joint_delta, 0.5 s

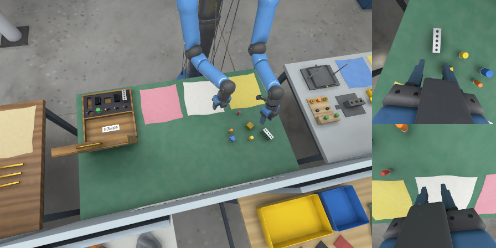R joints -20 16 93 0 -109 13, 500 -60 112, 0 0 -100, 13 -99 0, 35. L joints -4 22 83 -7 -86 20, 637 211 113, 32 11 -94, 30 -95 0, 48. Torso joints 801. Base. Camera 938 -420 1166, -32 13 -94, 19 98 7

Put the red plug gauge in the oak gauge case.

R501499502501500499500 L498500501499499501500 B505524500
